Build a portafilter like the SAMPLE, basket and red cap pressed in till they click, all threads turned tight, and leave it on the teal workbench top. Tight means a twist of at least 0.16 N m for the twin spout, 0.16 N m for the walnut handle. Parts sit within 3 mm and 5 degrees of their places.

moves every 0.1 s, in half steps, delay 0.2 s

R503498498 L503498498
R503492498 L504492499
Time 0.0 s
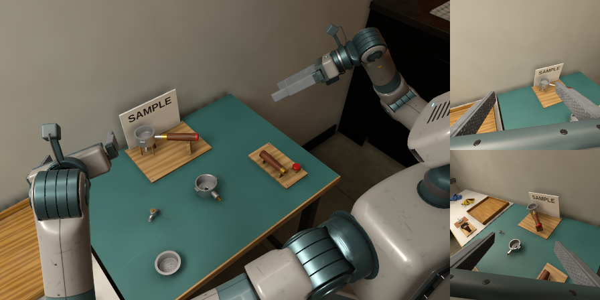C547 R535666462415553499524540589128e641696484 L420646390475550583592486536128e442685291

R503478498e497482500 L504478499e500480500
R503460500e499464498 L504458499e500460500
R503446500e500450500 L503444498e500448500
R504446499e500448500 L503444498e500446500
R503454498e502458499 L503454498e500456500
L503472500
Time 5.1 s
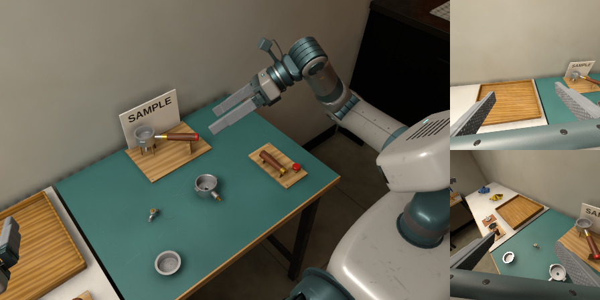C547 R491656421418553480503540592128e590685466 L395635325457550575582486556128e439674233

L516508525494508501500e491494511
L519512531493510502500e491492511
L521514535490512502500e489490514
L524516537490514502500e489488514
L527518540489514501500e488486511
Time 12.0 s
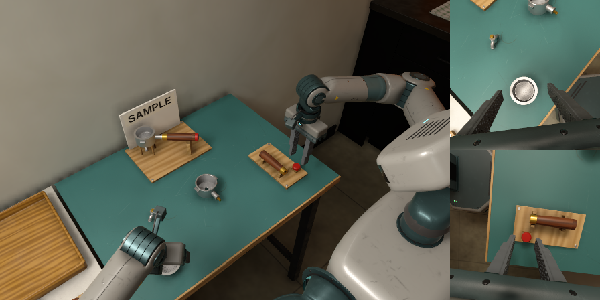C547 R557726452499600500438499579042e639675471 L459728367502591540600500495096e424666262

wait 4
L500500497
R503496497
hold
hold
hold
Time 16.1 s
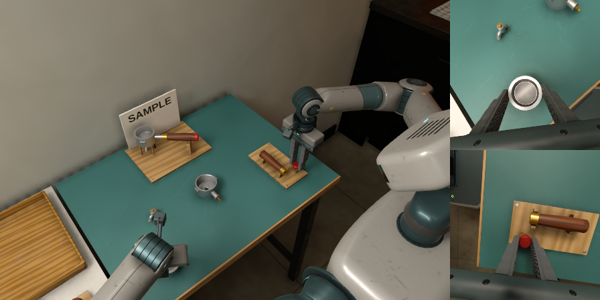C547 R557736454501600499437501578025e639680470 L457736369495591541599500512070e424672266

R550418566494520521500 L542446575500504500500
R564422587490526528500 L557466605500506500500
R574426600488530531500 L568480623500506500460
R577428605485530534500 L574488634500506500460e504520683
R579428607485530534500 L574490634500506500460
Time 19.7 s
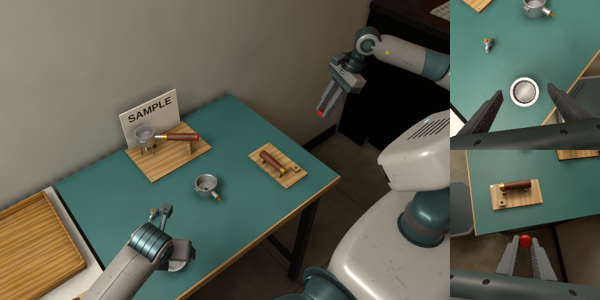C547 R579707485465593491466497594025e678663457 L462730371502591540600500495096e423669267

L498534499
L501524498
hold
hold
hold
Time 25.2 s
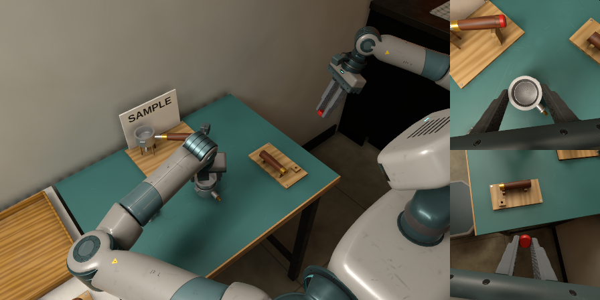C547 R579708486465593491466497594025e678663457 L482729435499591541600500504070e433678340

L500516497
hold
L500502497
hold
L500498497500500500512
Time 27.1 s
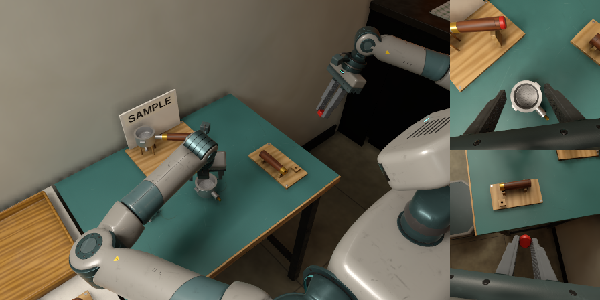C547 R579708486465593491467497594025e678663457 L481729438499591541600500504082e433678341

hold
L500498497502500501472
hold
hold
hold
hold
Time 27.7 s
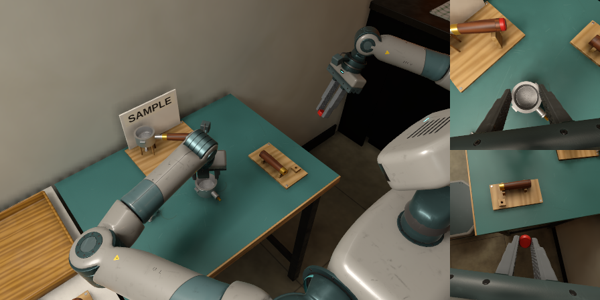C547 R579708486465593491467497594025e678663457 L481729438498591541600500504059e433678342

hold
L500500497
L500502497
L500508497
L500514497
L500520497
L500524497
L500526497
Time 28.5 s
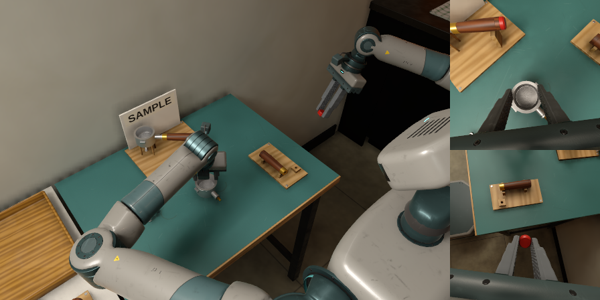C547 R579708486465593491467497594025e678663457 L481730438498591541600500504054e433679342

L500532497
L500536497
L500538497
L500538497
hold
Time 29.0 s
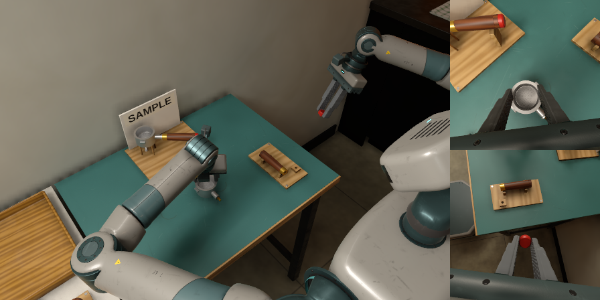C547 R579707485465593491467497594025e678663457 L481732438498591542600500504054e434680341

hold
L500528497
L500512497
L504486498497498500500
L513458500500496500500
L536440503502490501500
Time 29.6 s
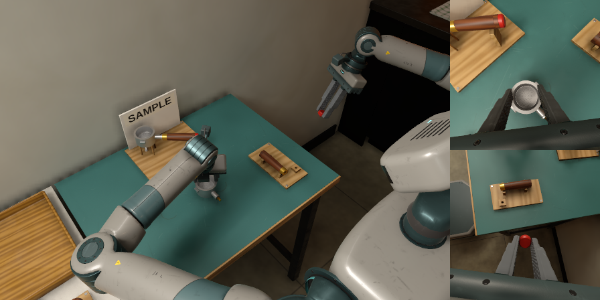C547 R579708485465593491467497594025e677663458 L481732438498591542600500504054e434680341

L561436508502482501500
L595460512502472501500
L619482521500464500500
L636498525499460502500e599502626
L642504527500458503500
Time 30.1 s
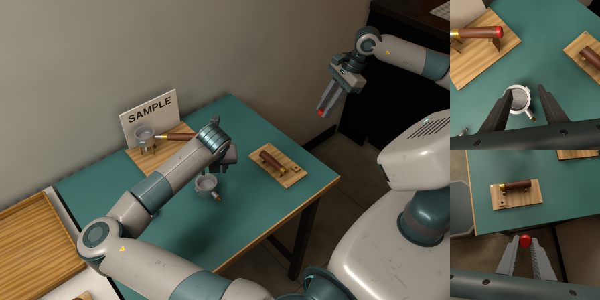C547 R579707485465593491467497594025e678663457 L488724439496591542599500510054e437676349

L645506527502456501500e626496624
L645506524504456501500e632480616
L636504522504460501500e628452606
L625504521506464502500e621438592
L604504517504468501500e606442572
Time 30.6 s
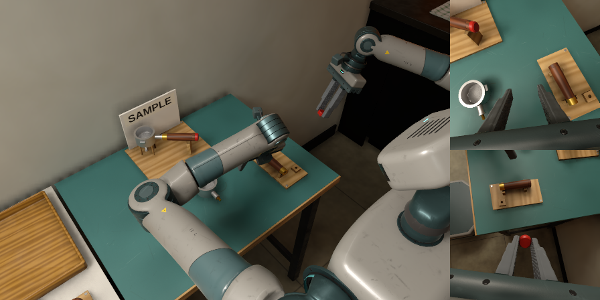C547 R579708486465593491466497594025e678663457 L519724446482591538591501542054e460676375

L584504514504474501500e594462555
L561502508503482500500e572476538
L540500504503490500500e550482524
hold
L508498499500498500500
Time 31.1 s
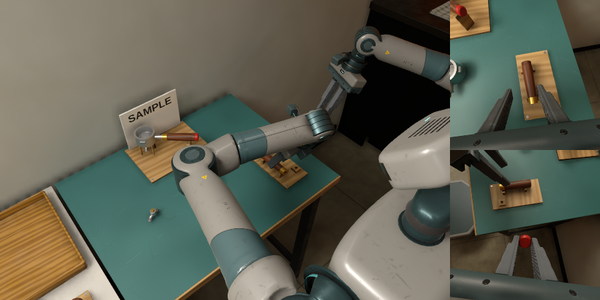C547 R579708486465593491466497594025e678663457 L540725450472589536579501561054e482666390

hold
hold
hold
L497502500
L495508503501500498500
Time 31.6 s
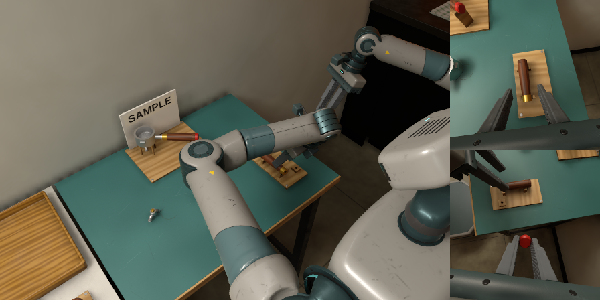C547 R579708486465593491466497594025e677663457 L543725450471589535578501563054e485664392

L490520510
L486530514
L482540519
L484546520
L484546520
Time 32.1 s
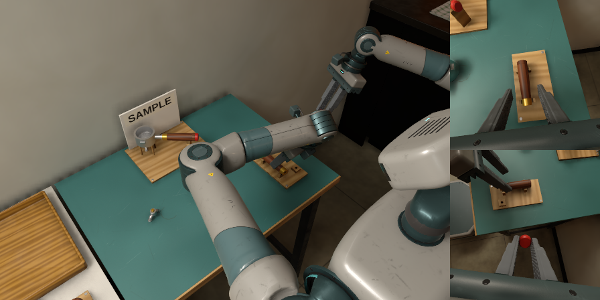C547 R579708486465593491467497594025e678663457 L541729452471589535578500563054e484666391

L486542514
L490530510
L493520505
hold
L497504500
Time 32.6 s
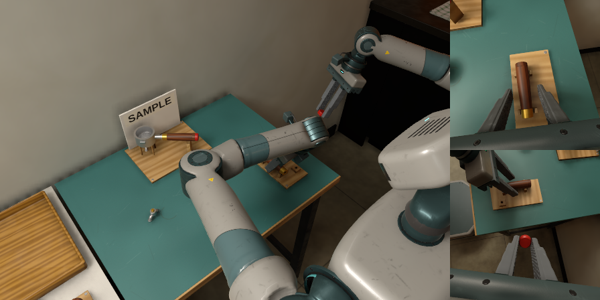C547 R579708486465593491467497594025e678663457 L538737456471589535578500563054e484671390

hold
hold
hold
L500496497500502500460
L500496497500502500460
L500496497500500500460
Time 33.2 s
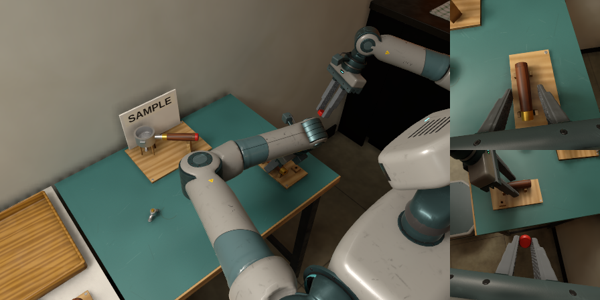C547 R579708486465593491467497594025e678663457 L538739457472589535578500563054e484672390

L500498497501500498490
L500498497501500498490
L500498497502500501490
hold
hold
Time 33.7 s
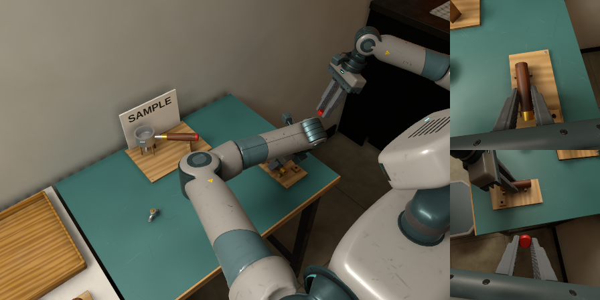C547 R579708486465593491467497594025e678663457 L538739457472589536578500562026e483672390

L501498498500500500500
L500498497
hold
hold
L500486497
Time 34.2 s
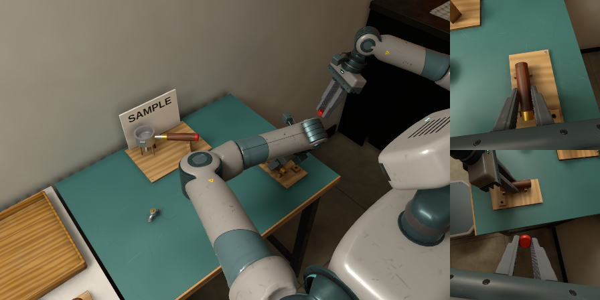C547 R579708486465593491467497594025e678663457 L538739457472589536578500562026e484672390

L500474497500502500500
L494452495501510498500
L488438490502522494500
R495496493 L475430483503544490500
R488494490497498503500 L463432476504566485500
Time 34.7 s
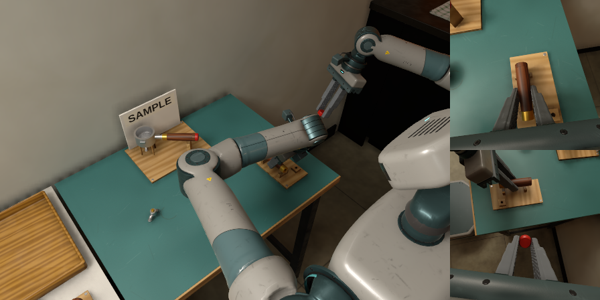C547 R579708486465593491466497594025e678663457 L538734456473589537580500560026e483670390

R468490477492494509500 L451438468511588483500
R445488463487488516500 L443446462518604481500
R420482446484484523500 L440450460528608481500e331508346
R403478435479480529500 L441454458537606483500e352504343
R397476430478480534500 L447456460543594485500e380496352
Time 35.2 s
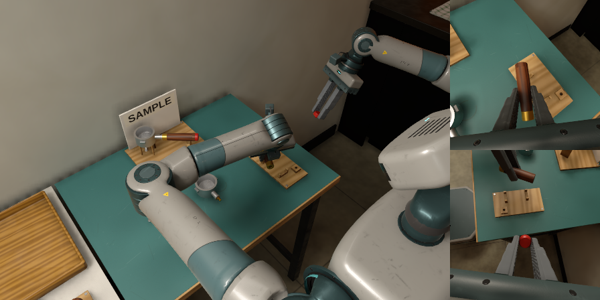C547 R573706482461591485463499593025e676664458 L529722451506587548599488510026e458664375

R399476431478480534500 L454460465543582488500
R400474433478482534500 L458462469542570490500
R397474430477482535500 L461464472542562490500
R391472425477482538500 L461466472542556490500
R394472428478482537500 L465470477539546493500
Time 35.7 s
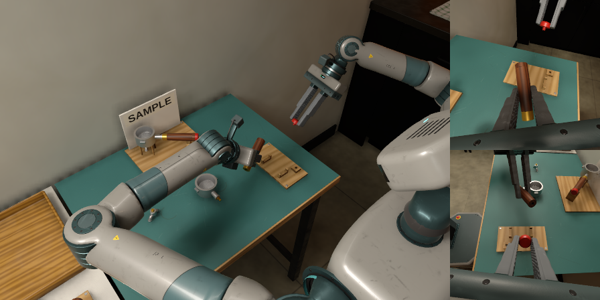C547 R552702468445576465450503586025e667670462 L519714444546571554583487446026e433665346

R403472435482484535500e442546512 L472476480533534494500
R420476446485486529500e448538510 L483484486524522496500
R437482457487490526500e457534506 L492490491512514497500
R455488466491494518500e466530504
R470490476493496512500
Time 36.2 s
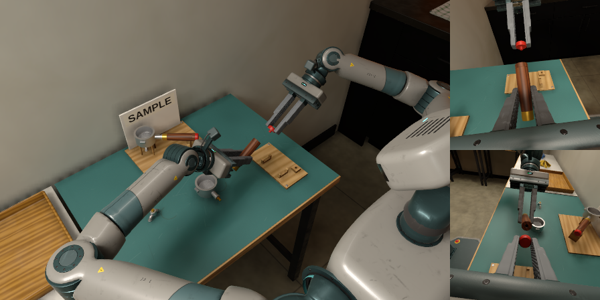C547 R532697455435556449439502579025e656680465 L513709440564555553565499424026e427672331

R483492486497498507500
hold
hold
hold
hold
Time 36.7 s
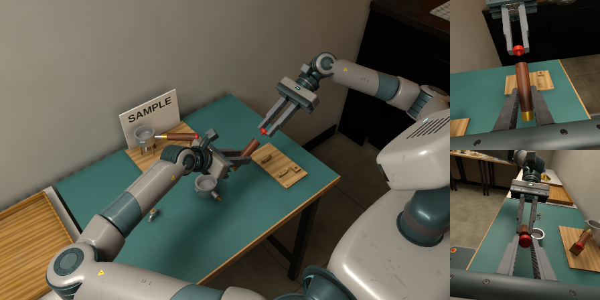C547 R527696452432549445437500578025e652684466 L513709440565555552563499422026e427674330

hold
hold
R499498494
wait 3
R498498496
R497500495
R496502492501500498500
R493506489
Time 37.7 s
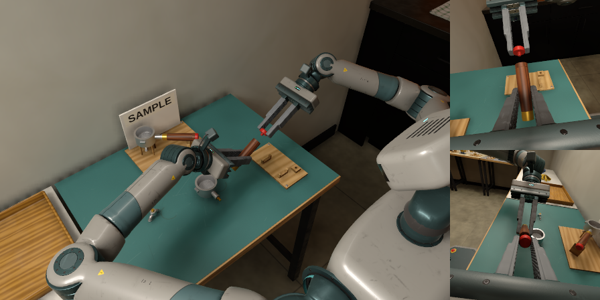C547 R527696451432549445437500578025e652684466 L513709440565555552563499422026e427674330

R490508487
R486510486501500498500
R484512485
R483512483
R484512482
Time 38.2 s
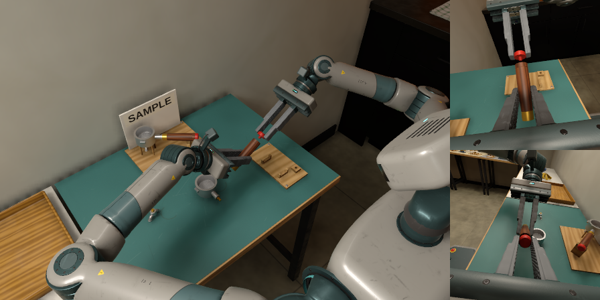C547 R525698449433550445437500578025e650685466 L513709440565555552563499422026e427674330

R484510482
R484510485
R484508485
hold
R495502491 L507494501503500500500
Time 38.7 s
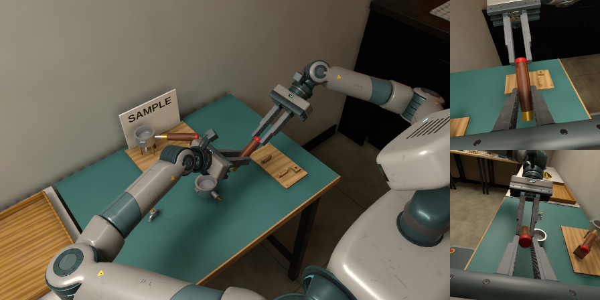C547 R522700447433550445437500578025e648686466 L512710439565555552563499423026e427674330

R501498496
R507494501 L509492502
R509492505
R509492505
hold
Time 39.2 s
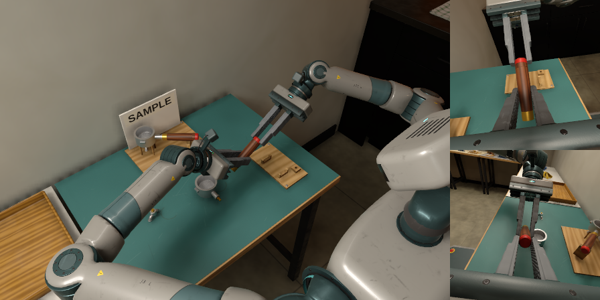C547 R522700447433550445437500578025e648686466 L512710440565555553563500423026e427673330

R504494501
hold
hold
R500498497
R498500496500500500515
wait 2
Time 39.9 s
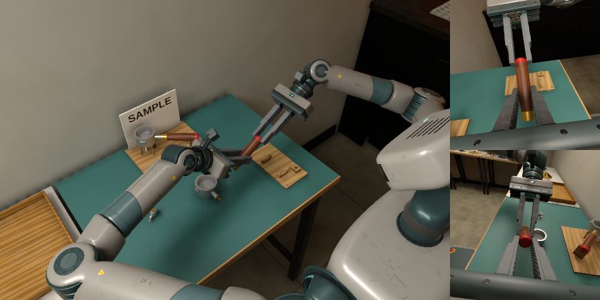C547 R523699447433550445437500578025e648686466 L513709440565555553563500423026e427674330

R498498496
hold
R497500495
R492502491
R484508485
R476514478
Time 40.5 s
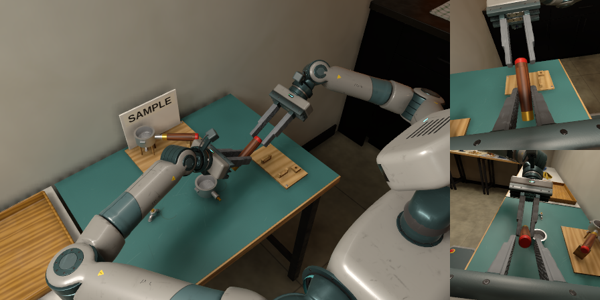C547 R522700447433550445437501578040e648686466 L513709440565555553563500423026e427674330

R472518475
R470520473
R476516478
R483510486
R492504491
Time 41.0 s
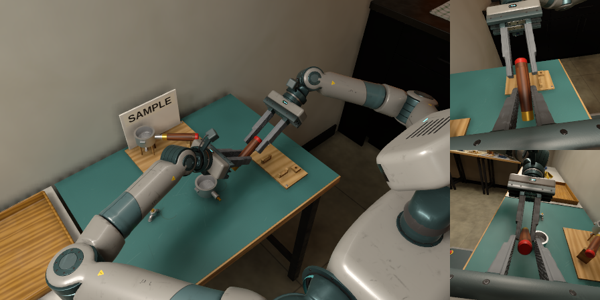C547 R517703443433550445437501577040e644689466 L513709440565555553563500423026e427674330

hold
hold
R500498497
R500498497502500501460
hold
hold
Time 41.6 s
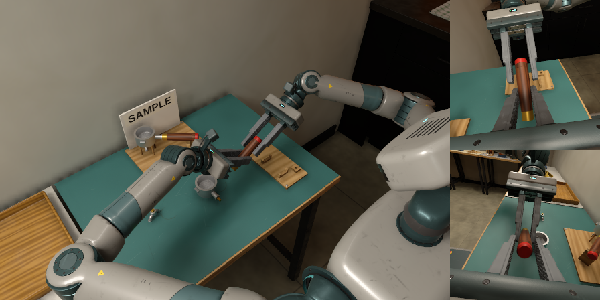C547 R515704442433550445437501578040e642690466 L513709440565555553563500423026e427674330

hold
hold
hold
L500498497500500500531
hold
hold
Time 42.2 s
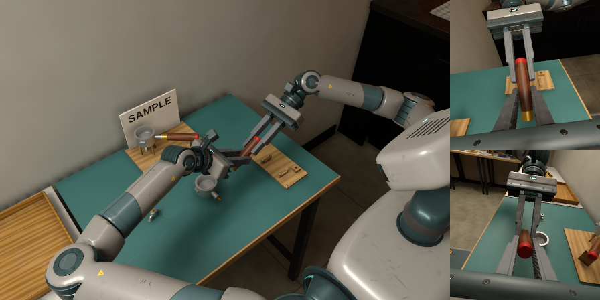C547 R515704442433550445437500577027e642690466 L513709440565555553563500423026e427674330

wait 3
R506492502 L498494493
R517484511 L490488487
R536472526507498501500 L475482480501504506500
R557458541520494503500 L459480472505510517500
R569450548541484507500 L445490469508524537540
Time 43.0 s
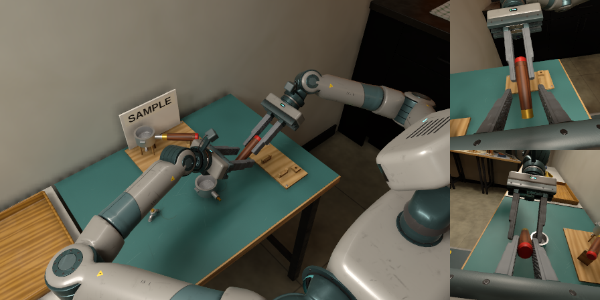C547 R516704442433550445437500578027e643690466 L512709439565555553563500423057e427673329

R572450548567472510500 L440508475514540560540
R569456542591456509500 L440528485516558579540
R565462537607444507500 L438548494513576592513e521426573
R558466534610436501500e491432518 L437556498509590597500
R553468530602434497500 L435558501502600597500
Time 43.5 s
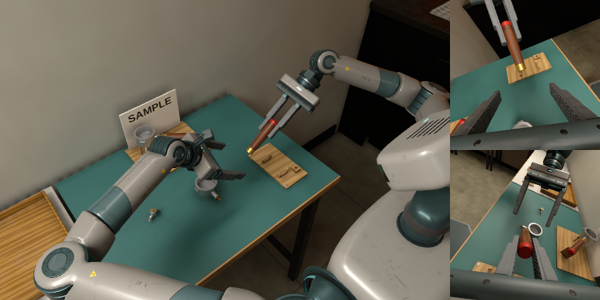C547 R529695452437563455428472564027e651680467 L502709435556569545544522413105e425666328

R547470525584440491500 L436554500494604587500
R536478519564452490500 L439550500486602578500
R524484512543466491500 L444544499483592566500
R513490506525480494500 L454534499481578552500
L466524498483560537500
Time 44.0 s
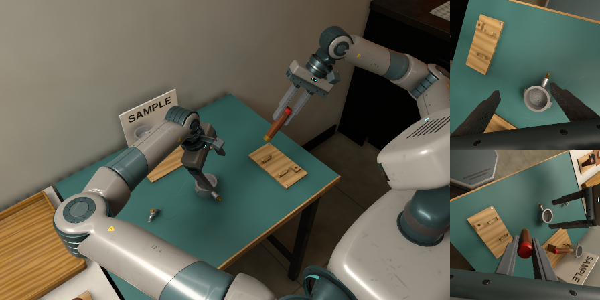C547 R539690458450585481413450504027e649668470 L490720435527594521469529410108e433652348

L477516497486542524500
L487510497490526515500
hold
L497500497
hold
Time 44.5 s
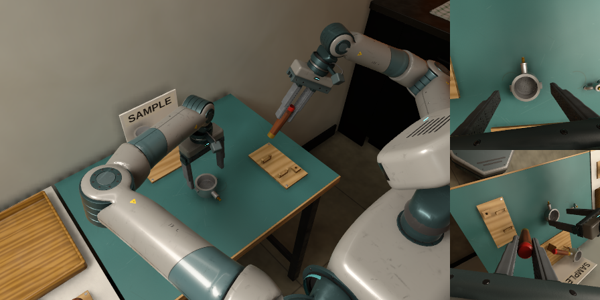C547 R541688459455588488413454486027e648666471 L482726435501600501423502436108e442648359

hold
L500504497
L500512497
L500526497
L501538498
L501548498
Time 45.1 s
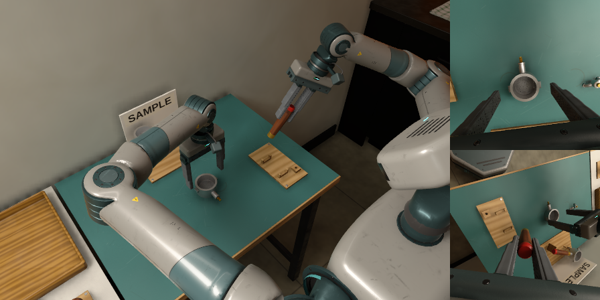C547 R541688459455588488413454486027e648666471 L482727435500600500422500437108e442649360

L501554498
L500552500
L500544497
L501532498503502500500
L500520497
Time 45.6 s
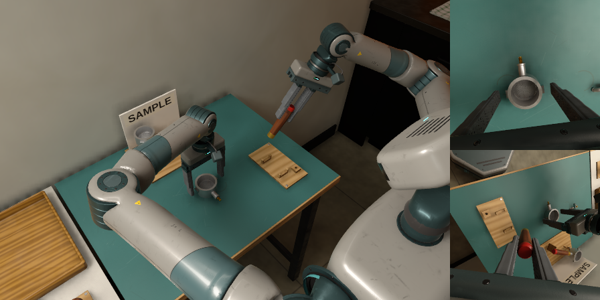C547 R541688459455588488413454486027e648666471 L482737435500600500422500437108e443654361

L500510497
L500504497500500500500
hold
R500496497 L501498498500500500460
L500498497500500500460
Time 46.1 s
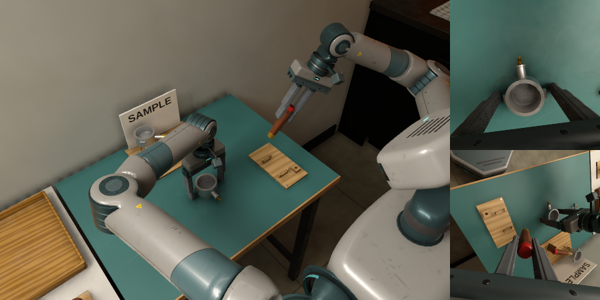C547 R541688459455588488413454486027e648666471 L482742435500600501422500438108e443657361

L500498497500500500460
L500498497500500500490
L500498497500500500490
L500498497500500500490
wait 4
L501486496
L501472496
L498448496500494500500
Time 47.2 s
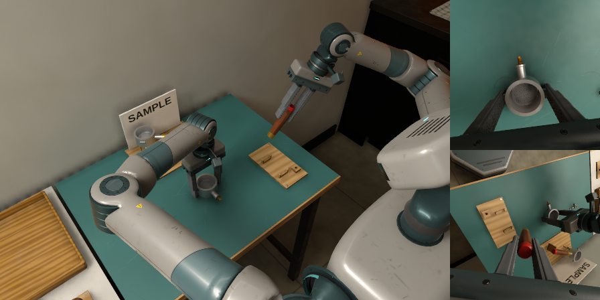C547 R541688459455588488413453486027e648666471 L482742436500600501422500438082e443658361

L495432493500484500500
L489428488500462500500
L483438483500438500500e490460487
L476460476500408500500
L470476473500388500500
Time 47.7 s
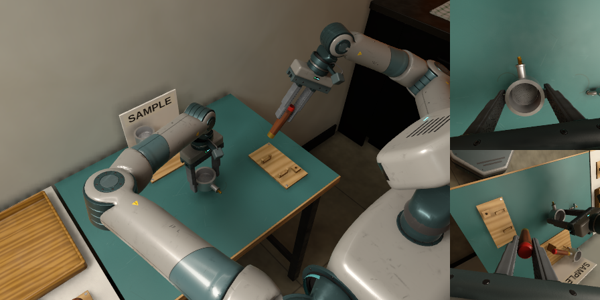C547 R541688459455588488413453486027e648666471 L481731434500600500430500428082e442652360

L467490468500374497500
L465492467501368498500
L465494467501366498500
L465496467500366500500e479492468
L465496467498366499500e481492469
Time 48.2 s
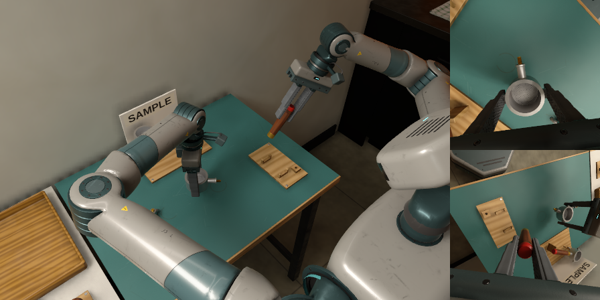C547 R541688459455588488413453486027e648666471 L475728430500600500496500400082e437648354

L465496467498366499500e483490471
L465496467500366500500
L465496467500366500500
L465494467500366500500
L465494467500366500500
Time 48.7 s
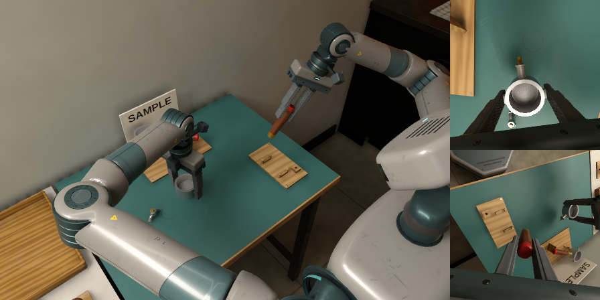C547 R541688459455588488413454486027e648666471 L467728423500600500586500448082e433646347

L467494468500368500500
L467496468500372500500e484496466
L470496471500384500500e487492472
L474496474500398500500
L479496478500416500500
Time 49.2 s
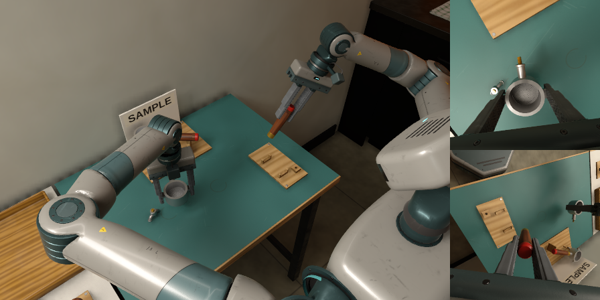C547 R541688459455588488413453486027e648666471 L460727417500600500592500539082e429646339

L483496483500432500500
L487496487500452500500
L492496491500468500500
hold
L500496497502492501500
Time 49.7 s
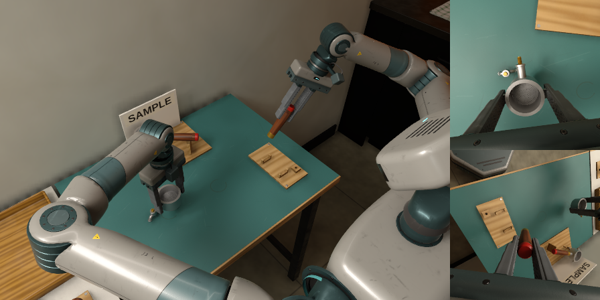C547 R541688459455588488413454486027e648666471 L456727413500600500559500581082e427645334

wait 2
L500496497
hold
L495496496500500500500
L491496495
L477496494500498500500
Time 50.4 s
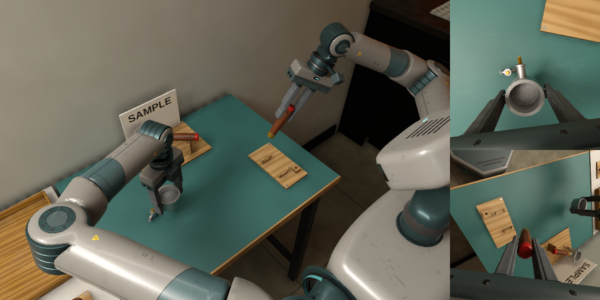C547 R541688459455588488413454486027e648666471 L456727413500600501554500584082e427645334

L461498491500496500500
L449500490
L445502489500496500500
L452504490500496500500
L461508491
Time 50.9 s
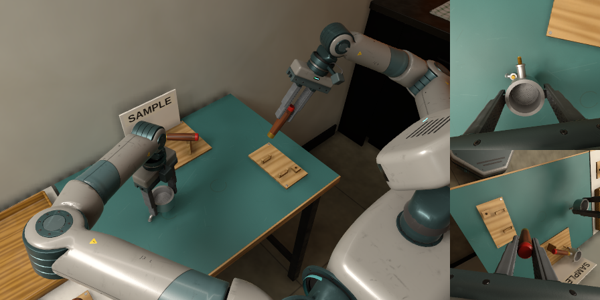C547 R541688459455588488413453486027e648666471 L451727412500600500553500585082e426645331

L473514492
L484518495
L493520497
L498520499
L501516498
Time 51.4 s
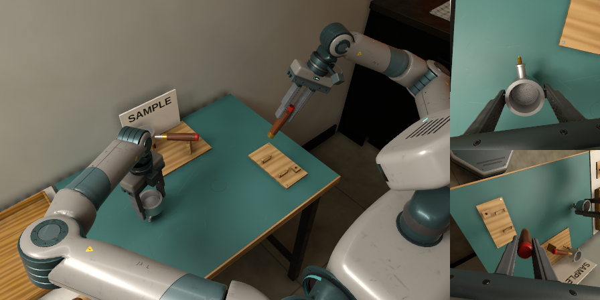C547 R541688459455588488413454486027e648666471 L442730411500600500552500586082e425647328

L501512498
L501506498
hold
hold
hold
